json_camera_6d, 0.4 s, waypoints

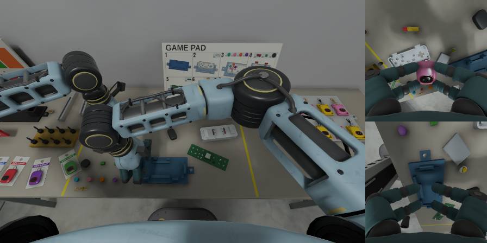R -121 135 483, 17 56 81, 11 -83 55, 17, tips 18 -17 109, 19 16 109, -19 16 109, -19 -16 109. L -216 17 520, 0 56 83, 90 36 -24, 22, tips 18 19 107, 19 -19 107, -19 -18 106, -19 19 107. Base. Head 0 56. Camera 1323, 0 -56 -83
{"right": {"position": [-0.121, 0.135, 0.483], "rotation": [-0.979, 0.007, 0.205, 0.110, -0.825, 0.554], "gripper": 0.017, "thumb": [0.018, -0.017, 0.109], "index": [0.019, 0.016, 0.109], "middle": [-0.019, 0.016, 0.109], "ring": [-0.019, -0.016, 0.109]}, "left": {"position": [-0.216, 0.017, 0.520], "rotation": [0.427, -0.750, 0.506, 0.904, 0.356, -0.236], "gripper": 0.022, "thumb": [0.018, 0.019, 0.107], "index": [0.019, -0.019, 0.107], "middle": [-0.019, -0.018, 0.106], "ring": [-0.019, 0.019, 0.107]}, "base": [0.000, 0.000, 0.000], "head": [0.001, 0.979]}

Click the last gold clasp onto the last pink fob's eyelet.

{"right": {"position": [-0.121, 0.135, 0.482], "rotation": [-0.979, 0.007, 0.205, 0.110, -0.826, 0.553], "gripper": 0.017, "thumb": [0.018, -0.017, 0.109], "index": [0.019, 0.016, 0.109], "middle": [-0.019, 0.016, 0.109], "ring": [-0.019, -0.017, 0.109]}, "left": {"position": [-0.216, 0.017, 0.520], "rotation": [0.427, -0.749, 0.506, 0.904, 0.356, -0.235], "gripper": 0.007, "thumb": [0.018, 0.010, 0.101], "index": [0.019, -0.004, 0.096], "middle": [-0.019, -0.005, 0.097], "ring": [-0.019, 0.004, 0.096]}, "base": [-0.035, 0.101, 0.003], "head": [-0.001, 0.977]}
